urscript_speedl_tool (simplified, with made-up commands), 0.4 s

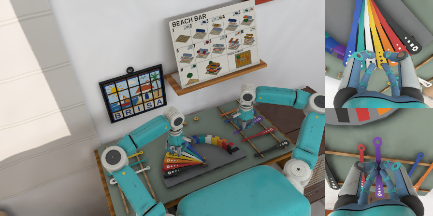R 299 998 984, 0 100 0, 27 1 96, 12, tips 0 -13 122, 12 0 122, 0 12 122, -12 0 122. L -35 974 837, 0 100 1, 20 1 -98, 28, tips 0 22 123, 20 0 123, 0 -20 122, -20 0 122. Base. Camera 1061, -7 64 76, 99 11 0

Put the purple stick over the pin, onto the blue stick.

right: speedl(in_tool([0.160, -0.155, -0.067, 0.05, 0.05, -1.22]), a=5)
right: rq_move(255)
right: set_thumb([0.000, 0.000, 0.000])
right: set_index([0.000, 0.000, 0.000])
right: set_middle([0.000, 0.000, 0.000])
right: set_ring([0.000, 0.000, 0.000])
left: speedl(in_tool([-0.233, -0.043, 0.031, 0.00, 0.01, -1.04]), a=5)
left: rq_move(191)
left: set_thumb([0.000, 0.000, 0.000])
left: set_index([0.005, 0.000, 0.001])
left: set_middle([0.000, -0.004, 0.002])
left: set_ring([-0.004, 0.000, 0.003])
set_base([0.000, 0.000, 0.000])
